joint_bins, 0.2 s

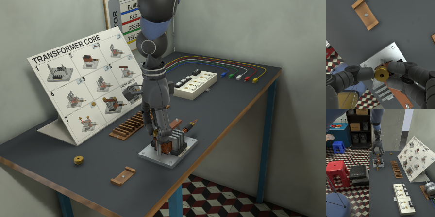R joints -28 131 5 128 -47 12 -120, 550 -477 898, 0 0 -100, -9 -100 0, 23, tips 0 -24 159, 15 22 160, -15 22 160. Torso joints 621. Camera 834 261 1390, -34 -82 -46, -92 40 -5

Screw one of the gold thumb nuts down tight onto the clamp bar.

129 132 124 129 134 128 54 38 128 128 128 128 128 128 128 128 128 128
